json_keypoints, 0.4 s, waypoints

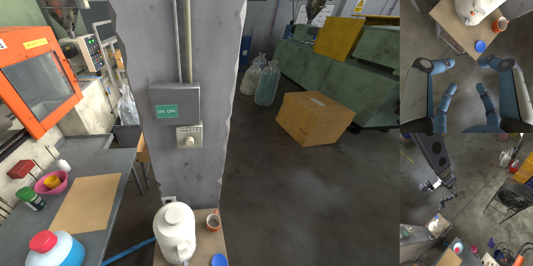R 309 -30 1004, 42 -4 -91, -1 -100 4, 67, tips 0 -41 147, 42 0 146, 0 42 146, -42 0 147. Base. Head -5 38. Camera 286 -8 1698, 78 -7 -62, -9 -100 0
{"arm": {"points": [258.2, -25.4, 1112.4, 309.5, 13.0, 1002.0, 308.5, -73.8, 1005.5], "thumb": [0.0, -41.3, 146.5], "index": [41.6, 0.2, 146.5], "middle": [-0.2, 41.6, 146.5], "ring": [-41.6, 0.0, 146.7]}, "base": [0.0, 0.0, 0.000], "head": [-0.092, 0.665]}

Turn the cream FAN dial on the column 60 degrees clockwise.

{"arm": {"points": [258.0, -25.2, 1112.4, 309.3, 13.4, 1002.0, 308.3, -73.6, 1005.5], "thumb": [0.0, -42.0, 146.4], "index": [42.0, 0.2, 146.4], "middle": [-0.2, 41.2, 146.4], "ring": [-41.3, 0.0, 146.7]}, "base": [17.1, -3.6, 0.001], "head": [-0.091, 0.666]}
